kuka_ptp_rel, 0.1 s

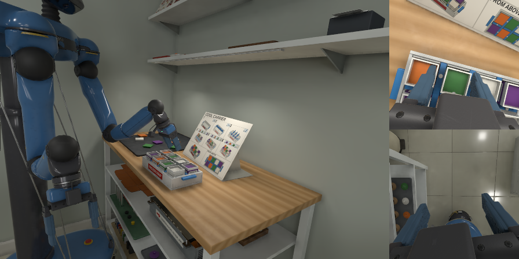R joints 50 -6 128 0 -104 0, 309 -488 825, 20 -24 -95, -76 -65 0, 94. L joints -31 24 104 -25 -111 55, 564 33 917, 41 22 -88, 58 -81 6, 63. Torso joints 600. Base. Camera 563 -1026 1232, 9 97 -20, 99 -8 6

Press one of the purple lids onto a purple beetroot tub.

L: PTP_REL {A1 2.71, A2 -1.49, A3 2.49, A4 0.87, A5 -0.13, A6 -1.82}
